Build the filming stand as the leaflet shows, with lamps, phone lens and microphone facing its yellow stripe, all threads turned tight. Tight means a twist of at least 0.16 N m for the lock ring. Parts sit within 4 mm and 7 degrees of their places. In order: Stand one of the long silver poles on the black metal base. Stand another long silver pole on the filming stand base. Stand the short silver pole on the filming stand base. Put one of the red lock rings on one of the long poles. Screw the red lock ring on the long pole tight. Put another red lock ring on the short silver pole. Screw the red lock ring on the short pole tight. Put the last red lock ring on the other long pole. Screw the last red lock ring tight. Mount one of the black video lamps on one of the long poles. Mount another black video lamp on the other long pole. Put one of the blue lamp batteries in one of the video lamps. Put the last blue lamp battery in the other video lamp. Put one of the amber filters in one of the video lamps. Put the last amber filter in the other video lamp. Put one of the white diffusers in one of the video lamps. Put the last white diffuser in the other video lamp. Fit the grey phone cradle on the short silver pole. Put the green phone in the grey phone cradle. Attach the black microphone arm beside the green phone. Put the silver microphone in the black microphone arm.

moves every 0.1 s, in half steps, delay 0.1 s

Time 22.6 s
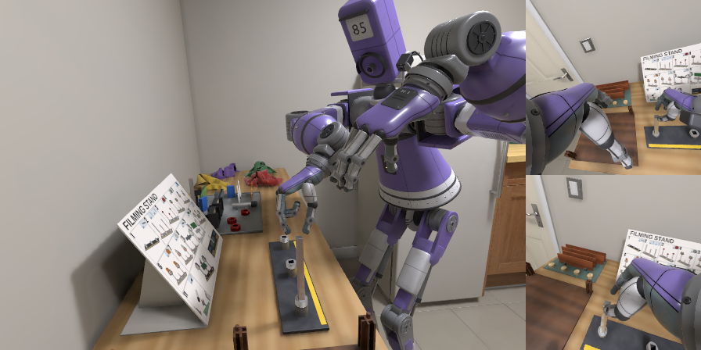C514 R514563391496590457400495498012t515528624i515566625m507544572r490540566e529519487 L541529364489597523590500544096t515512623i521394624m504394625r487393622e633518377

R437496595508500499500m500500502
R432502604510500497500
R435500601510500497500e448500591
R435502601510500500500
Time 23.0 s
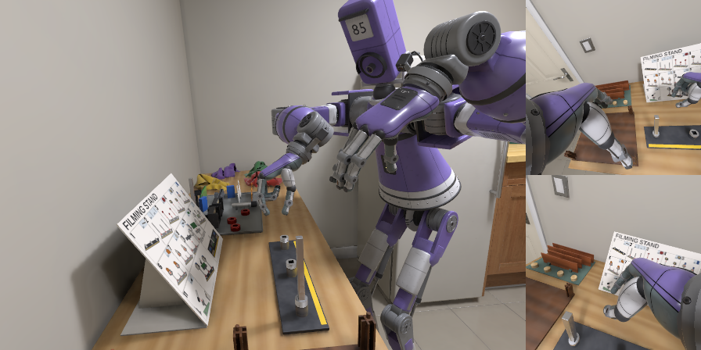C514 R502560409496592462400495498014t515526624i515568625m507544574r490540566e517516503 L541529364489597523590500544096t515512623i521394624m504394625r487393622e633518377

R433504600510500500500
R433502600510500497500
R433502600510500497500
R436500599510500500500
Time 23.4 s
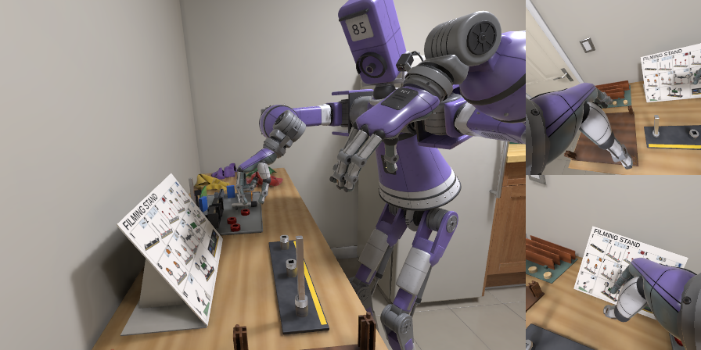C514 R488560431497595468400496498015t515526624i515568625m507544574r490540566e509516522 L541529364488597523590500544096t515512623i521394624m504394625r487393622e633518377

R435502601510500500500
R436502599508500499500
R432502601508500499500
R432500601510500500500
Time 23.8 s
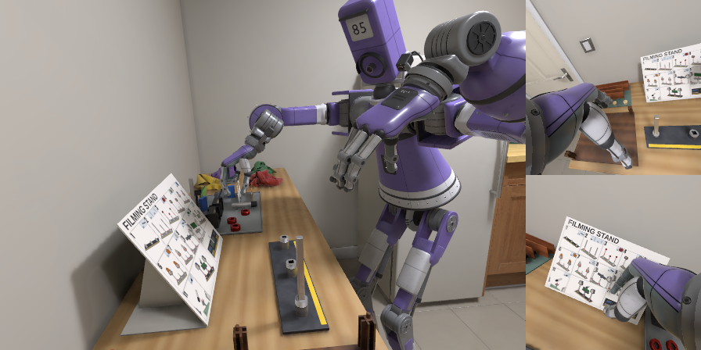C514 R475561452497597474400497497015t515526624i515568625m507544574r490540566e507515541 L541529364488597523590500544096t515512623i521394624m504394625r487393622e633518377

R432500601511500498500
R435500601510500497500
R435502601508500499500
R434502603510500500500
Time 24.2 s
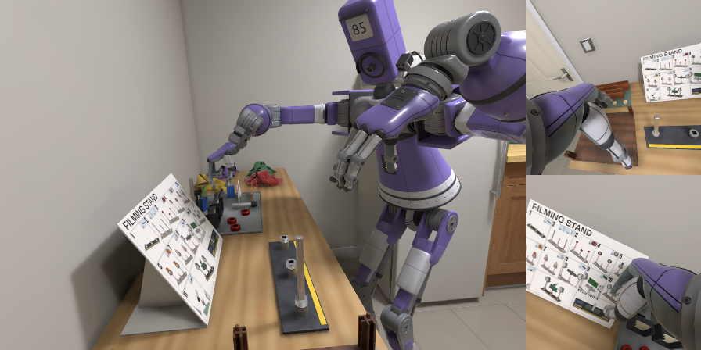C514 R461561474499598481400498497015t515526624i515568625m507544574r490540566e508514557 L541529364488597523590500544096t515512623i521394624m504394625r487393622e633518377

R432502601510502500500
R432500601510502500500
R434502603508500499500
R436502599507500500500
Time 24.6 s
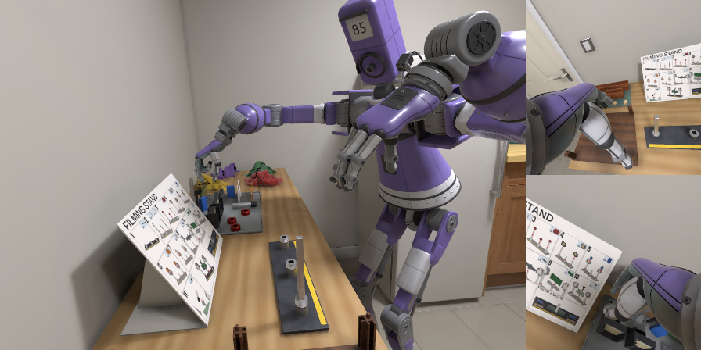C514 R447561496499599488400499497015t515526624i515568625m507544574r490540566e511514568 L541529364488597523590500544096t515512623i521394624m504394625r487393622e633518377

R436502599509500502500
R434500598510500500500e506494515
R434502598510500500500e504494508
R434502598509500502500
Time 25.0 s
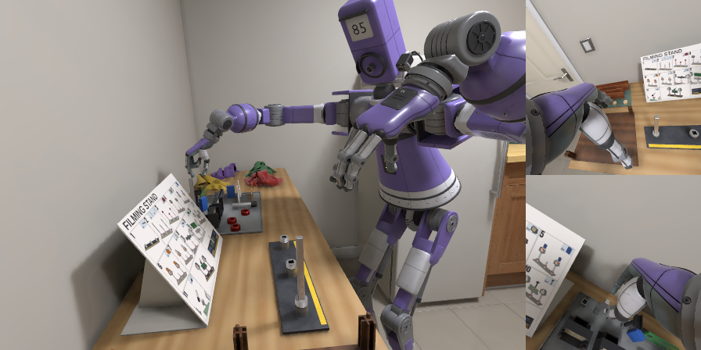C514 R433562518500600494400500497015t515526624i515568625m507544574r490540566e513514573 L541529364489597523590500544096t515512623i521394624m504394625r487393622e633518377

R446506587507502500500
R462518561506502499500
R479520532504500501500
R492512511
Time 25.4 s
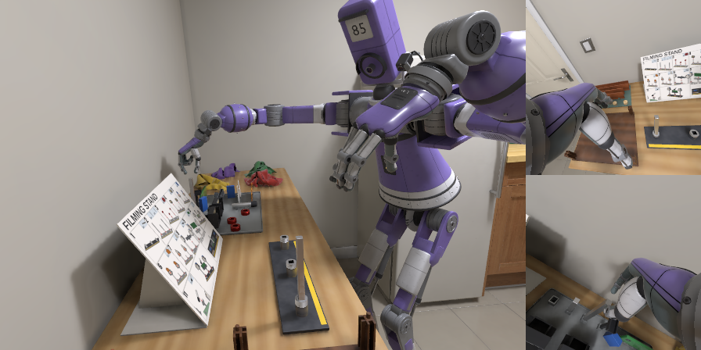C514 R422563536500600499400500497015t515526624i515568625m507544574r490540566e513515572 L541529364488597523590500544096t515512623i521394624m504394625r487393622e632518377

hold
hold
hold
R500514497500502500500
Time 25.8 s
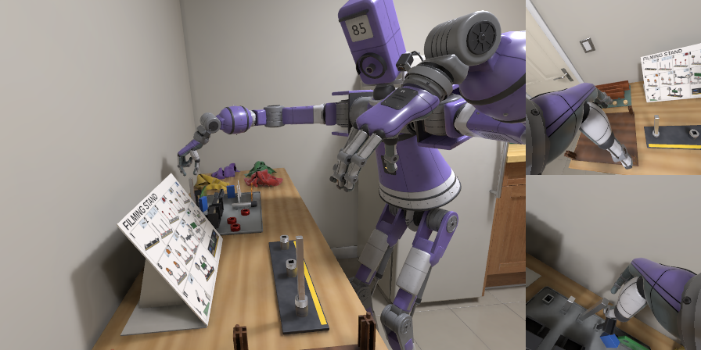C514 R421565537500600500400500497015t515526624i515568625m507544574r490540566e512516572 L541529364489597523590500544096t515512623i521394624m504394625r487393622e632518377

R500528497
R500536497500502500500
R500532500
R500520500
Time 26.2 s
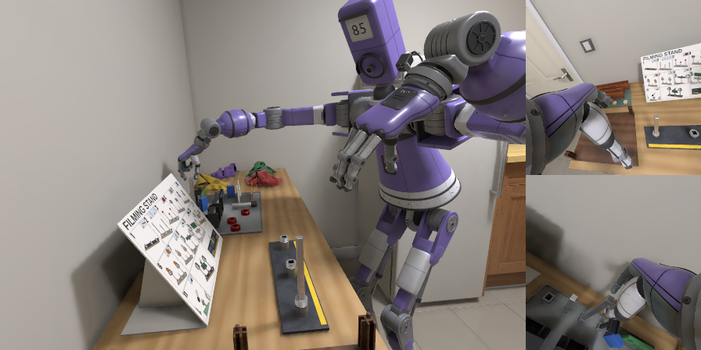C514 R421570537500600500400500498015t515526624i515568625m507544574r490540566e512517571 L541529364489597523590500544096t515512623i521394624m504394625r487393622e632518377

hold
hold
Rt500502500i500498500
Rt500504500i500496500
hold
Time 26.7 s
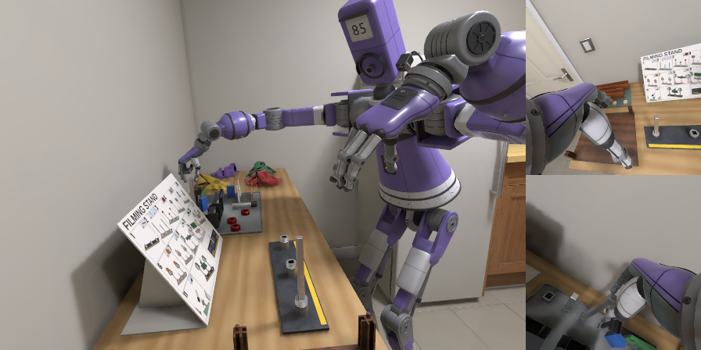C514 R421572537500600500400500498013t515527624i516567625m507544574r490540566e512518571 L541529364489597523590500544096t515512623i521394624m504394625r487393622e632518377

Rt500504500i500496500
Rt500503500i500496500
Rt500503500i500496500
Rt499503500i500495500
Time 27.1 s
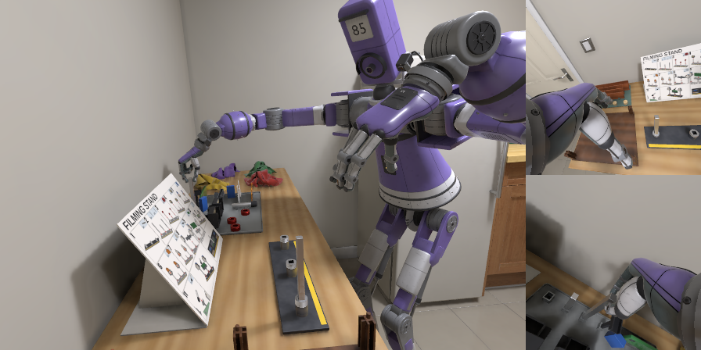C514 R421572537500600500400500498006t515531624i516562625m507544574r490540566e512518571 L541529364489597523590500544096t515512623i521394624m504394625r487393622e632518377

Rt499503500i500495500
Rt500501500i501495500
Rt501503499i501496499
Rt501509498i501492497m500500497r500500498
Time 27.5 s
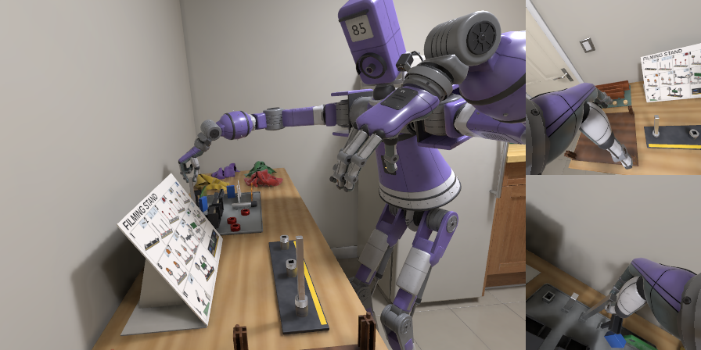C514 R421572537500600500400500498004t515532624i516558626m507544574r490540566e512518571 L541529364489597523590500544096t515512623i521394624m504394625r487393622e632518377

Rt502514495i502489495r500500497
R500498500m500500497
R500492500t501514496i502488496m500500497r500500497
R500484500t501512497m500500497r500500497
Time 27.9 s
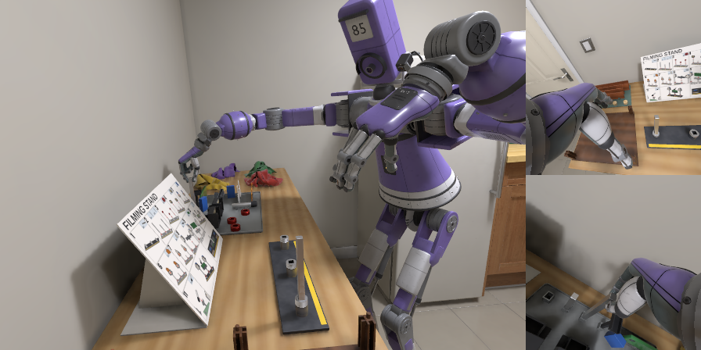C514 R421572537500600500400500498002t515534624i516558625m507544571r490540563e512518571 L541529364489597523590500544096t515512623i521394624m504394625r487393622e632518377

R500474500m500500497
R500464500m500500497r500501497
R500458500
R500460500m500500497r500501497
